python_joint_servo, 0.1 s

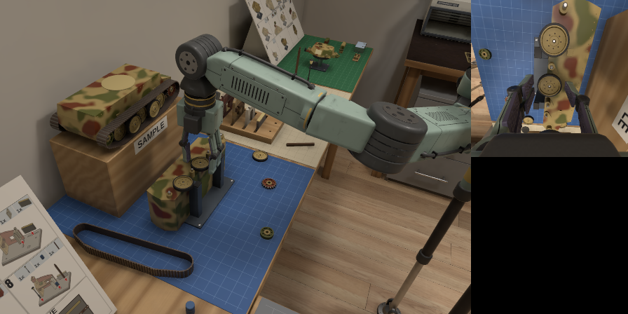R joints -54 103 86 71 -101 -97 -102, 811 187 128, 1 0 -100, 100 -10 1, 56. Torso joints 618. Base. Camera 589 814 667, 17 -76 -63, -97 -25 4
arm.servo_j([-0.945, 1.802, 1.508, 1.236, -1.765, -1.696, -1.783])
arm.gripper.move(0.056)
torso.move(0.618)
base.move(0.000, 0.000, 0.000)

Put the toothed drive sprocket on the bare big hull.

arm.servo_j([-0.943, 1.821, 1.516, 1.228, -1.785, -1.697, -1.777])
torso.move(0.617)
